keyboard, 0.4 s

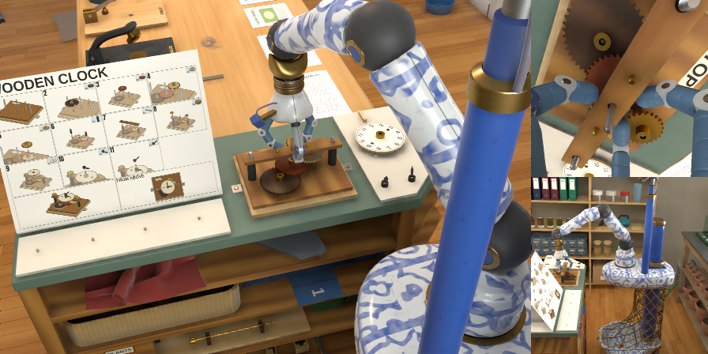R 19 810 1015, 2 100 -9, -24 9 97, 37, tips 0 -30 135, 20 13 134, -20 14 134. Base. Camera 1788, -3 65 76, 100 5 0

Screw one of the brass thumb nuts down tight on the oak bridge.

> d1 r37 z20 thumb 0 -2 0 index 2 1 1 middle -3 1 1
